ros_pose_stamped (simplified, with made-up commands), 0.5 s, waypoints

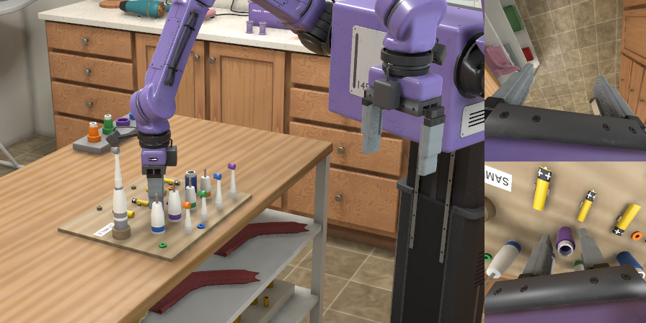R 497 -296 42, 0 0 -100, -59 -81 0, 43. L 480 338 334, 0 0 -100, 0 100 0, 94. Base. Camera 1300 1019 742, -57 -73 -37, -79 62 0
right_pose: {position: {x: 0.4974, y: -0.2959, z: 0.0421}, orientation: {x: 0.951, y: -0.310, z: 0.001, w: 0.000}}
right_gripper: {position: 0.0430}
left_pose: {position: {x: 0.4797, y: 0.3380, z: 0.3340}, orientation: {x: 0.000, y: -1.000, z: 0.000, w: 0.000}}
left_gripper: {position: 0.0940}
base: {forward: 0.0000, left: 0.0000, turn_left: 0.000}

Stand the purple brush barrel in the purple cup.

right_pose: {position: {x: 0.4977, y: -0.2960, z: 0.0407}, orientation: {x: 0.951, y: -0.310, z: 0.002, w: 0.000}}
right_gripper: {position: 0.0199}
left_pose: {position: {x: 0.4793, y: 0.3378, z: 0.3342}, orientation: {x: 0.000, y: -1.000, z: 0.000, w: 0.000}}
